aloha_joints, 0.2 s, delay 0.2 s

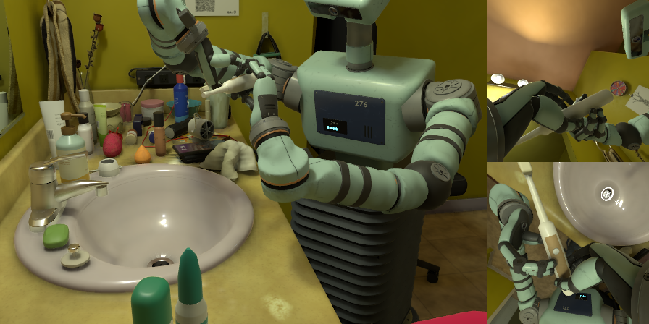R joints 115 51 -61 65 -86 132 -114, 516 -47 272, -58 80 -16, 4 -17 -98, 21, tips 14 25 105, 19 58 105, 3 58 104. L joints 85 25 -36 59 -22 88 65, 551 -35 269, -45 -89 7, 6 -10 -99, 28, tips 12 -20 105, 19 -61 105, 2 -61 104. Torso joints 131. Camera 1210 428 428, -76 -54 -36, -58 81 0
[1.480, 0.440, -0.624, 1.029, -0.386, 1.534, 1.135, 0.35, 0.012, -0.020, 0.105, 0.019, -0.061, 0.105, 0.002, -0.061, 0.104, 2.011, 0.884, -1.061, 1.133, -1.509, 2.311, -1.986, 0.26, 0.014, 0.025, 0.105, 0.019, 0.058, 0.105, 0.003, 0.058, 0.104, 0.131]

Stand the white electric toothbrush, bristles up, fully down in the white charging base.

[1.483, 0.455, -0.623, 1.002, -0.395, 1.577, 1.130, 0.96, 0.012, 0.005, 0.104, 0.018, -0.086, 0.105, 0.003, -0.086, 0.105, 2.002, 0.943, -1.080, 1.151, -1.518, 2.348, -2.043, 0.07, 0.014, 0.041, 0.101, 0.018, 0.049, 0.103, 0.003, 0.050, 0.101, 0.131]
